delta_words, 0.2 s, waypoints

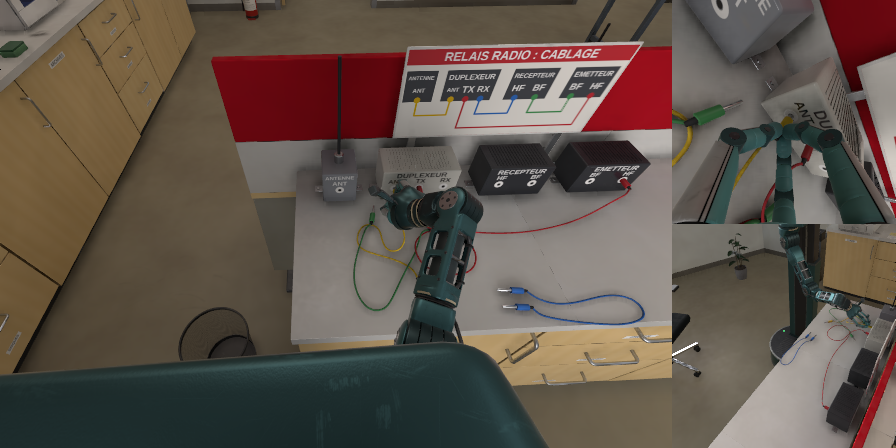R 157 598 559, -3 54 84, 86 -42 30, 3, tips 0 -11 152, 6 3 150, -10 6 152. Base. Head 86 52. Camera 654, 0 79 62, 100 0 0

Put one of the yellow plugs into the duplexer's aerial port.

R left 1 away 15 tipaway 1 close 2t500505498i498499499m506496497 B500500500 E499500
